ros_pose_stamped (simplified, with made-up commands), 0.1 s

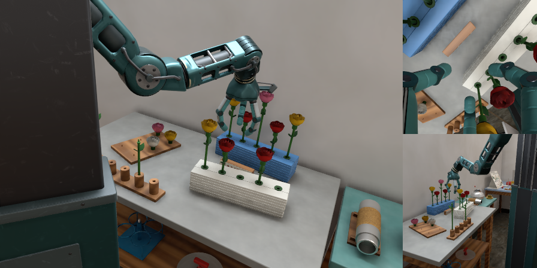R 162 -524 195, -1 1 -100, -77 64 1, 62, tips 0 -39 153, 34 20 152, -34 20 152. Base. Camera -537 -71 583, 80 -38 -46, -39 -92 8
pose: {position: {x: 0.1623, y: -0.5240, z: 0.1951}, orientation: {x: 0.425, y: -0.905, z: -0.005, w: 0.003}}
gripper: {position: 0.0617}
thumb: {thumb_x: 0.0000, thumb_y: -0.0392, thumb_z: 0.1527}
index: {index_x: 0.0339, index_y: 0.0196, index_z: 0.1522}
middle: {middle_x: -0.0339, middle_y: 0.0196, middle_z: 0.1521}
base: {forward: 0.0000, left: 0.0000, turn_left: 0.000}

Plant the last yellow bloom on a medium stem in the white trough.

pose: {position: {x: 0.2107, y: -0.5056, z: 0.1802}, orientation: {x: 0.418, y: -0.908, z: -0.001, w: 0.003}}
gripper: {position: 0.0620}
index: {index_x: 0.0336, index_y: 0.0196, index_z: 0.1521}
middle: {middle_x: -0.0336, middle_y: 0.0195, middle_z: 0.1520}
